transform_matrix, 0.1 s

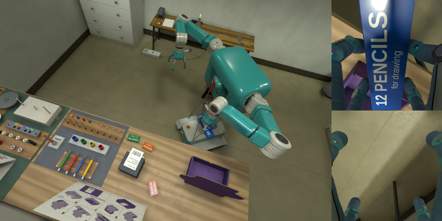R 348 -261 204, 0 0 -100, 70 72 0, 116, tips 0 -64 123, 65 0 123, 0 65 123, -64 0 123. L 350 268 206, 1 0 -100, -71 -70 -1, 62, tips 0 37 123, 38 0 122, 0 -38 123, -37 0 123. Base. Camera 777 600 1077, -22 -48 -85, -95 30 8
right matrix: -0.716 0.698 0.000 0.348 0.698 0.716 -0.004 -0.261 -0.003 -0.003 -1.000 0.204; gripper: 0.116; thumb: 0.000 -0.064 0.123; index: 0.065 0.000 0.123; middle: 0.000 0.065 0.123; ring: -0.064 0.000 0.123
left matrix: 0.703 -0.711 0.008 0.350 -0.711 -0.703 0.003 0.268 0.003 -0.008 -1.000 0.206; gripper: 0.062; thumb: 0.000 0.037 0.123; index: 0.038 0.000 0.122; middle: 0.000 -0.038 0.123; ring: -0.037 0.000 0.123
base: 0.000 0.000 0.000

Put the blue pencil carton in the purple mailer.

right matrix: -0.716 0.698 -0.001 0.349 0.698 0.716 -0.004 -0.261 -0.003 -0.004 -1.000 0.204; index: 0.065 0.000 0.124; middle: 0.000 0.064 0.123; ring: -0.065 0.000 0.123
left matrix: 0.703 -0.711 0.006 0.350 -0.711 -0.703 0.003 0.269 0.002 -0.006 -1.000 0.206; gripper: 0.047; thumb: 0.000 0.029 0.121; index: 0.024 0.002 0.120; middle: 0.002 -0.026 0.121; ring: -0.025 0.002 0.120
base: 0.002 -0.005 0.130
